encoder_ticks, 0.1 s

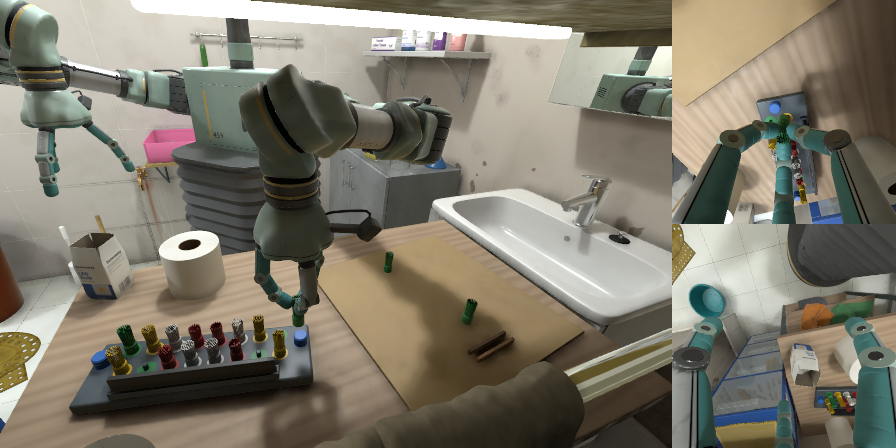R joints 105 26 -84 104 -116 123 128, 449 -81 202, 0 0 -100, 0 100 0, 142, tips 0 -82 147, 71 41 147, -71 41 147. L joints 91 60 -80 86 -135 127 31, 511 428 122, 0 0 -100, 64 77 0, 9, tips 0 12 146, 12 -7 146, -11 -6 146. Torso joints 265. Base. Camera 784 590 413, -81 -32 -48, -38 92 3
3244,2338,1095,3230,726,3443,3504,142,0,-82,147,71,41,147,-71,41,147,3087,2730,1141,3026,509,3489,2403,9,0,12,146,12,-7,146,-11,-6,146,265,0,0,2048

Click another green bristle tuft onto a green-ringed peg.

3244,2338,1095,3230,726,3443,3504,142,0,-82,147,71,41,147,-71,41,147,3091,2638,1135,2984,513,3480,2386,18,0,-11,131,-17,10,123,18,10,122,265,0,0,2048
